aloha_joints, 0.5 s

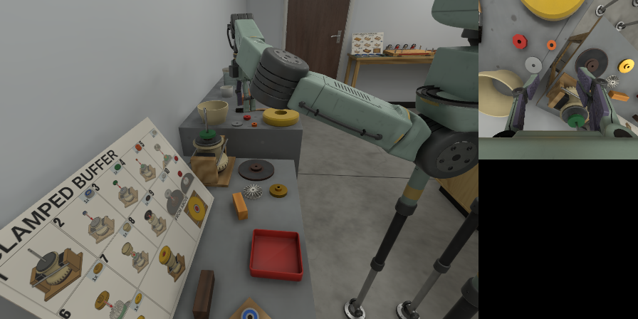R joints 0 111 81 79 70 102 68, 634 -380 205, 0 0 -100, -48 88 0, 67. Torso joints 612. Camera 620 438 470, 4 -85 -52, -100 -3 -4
[0.006, 1.942, 1.422, 1.383, 1.225, 1.776, 1.191, 0.56, 0.612]

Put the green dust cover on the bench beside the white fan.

[-0.093, 2.006, 1.371, 1.191, 1.221, 1.903, 1.442, 0.56, 0.612]
